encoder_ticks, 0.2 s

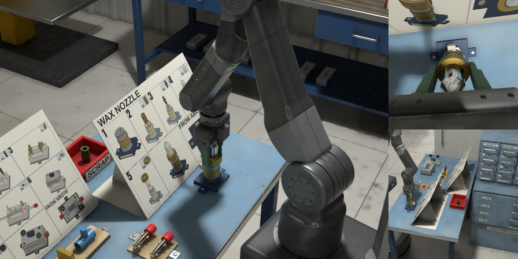R joints 4 37 111 0 32 168, 425 -93 91, 0 0 -100, 14 -99 0, 55. Torso joints 494. Base. Camera -357 892 1083, 53 -62 -58, -76 -65 -1
2097,2473,3306,2048,2411,3959,55,494,0,0,2048

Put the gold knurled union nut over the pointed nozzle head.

2096,2475,3306,2048,2410,3960,68,494,0,0,2048
